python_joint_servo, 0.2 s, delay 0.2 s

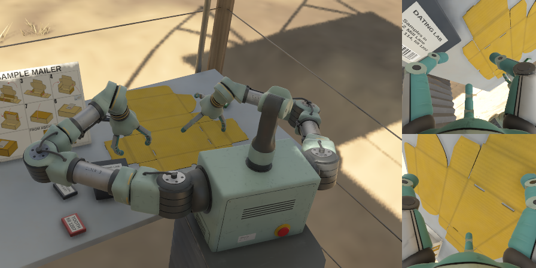R joints 76 29 -78 89 -148 87 36, 654 -119 65, 47 13 -87, -88 6 -47, 142, tips 0 -97 138, 85 49 137, -85 49 136. L joints 80 56 -66 119 -120 101 30, 467 207 162, 19 -33 -92, 98 3 19, 86, tips 0 51 147, 44 -26 147, -44 -26 146. Torso joints 306. Base. Camera -840 597 1291, 71 -34 -62, -35 -93 12
right.servo_j([1.324, 0.511, -1.355, 1.551, -2.586, 1.517, 0.633])
right.gripper.move(0.142)
right.move_thumb(0.000, -0.097, 0.138)
right.move_index(0.085, 0.049, 0.137)
right.move_middle(-0.085, 0.049, 0.136)
left.servo_j([1.401, 0.982, -1.159, 2.077, -2.087, 1.760, 0.531])
left.gripper.move(0.086)
left.move_thumb(0.000, 0.051, 0.147)
left.move_index(0.044, -0.026, 0.147)
left.move_middle(-0.044, -0.026, 0.146)
torso.move(0.306)
base.move(0.000, 0.000, 0.000)

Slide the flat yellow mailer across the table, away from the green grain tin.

right.servo_j([1.319, 0.439, -1.175, 1.122, -2.471, 1.366, 0.639])
right.move_thumb(0.000, -0.087, 0.144)
right.move_index(0.076, 0.044, 0.143)
right.move_middle(-0.076, 0.044, 0.144)
left.servo_j([1.421, 0.762, -1.237, 1.721, -2.117, 1.652, 0.185])
left.gripper.move(0.070)
left.move_thumb(0.000, 0.042, 0.147)
left.move_index(0.037, -0.021, 0.147)
left.move_middle(-0.036, -0.021, 0.146)
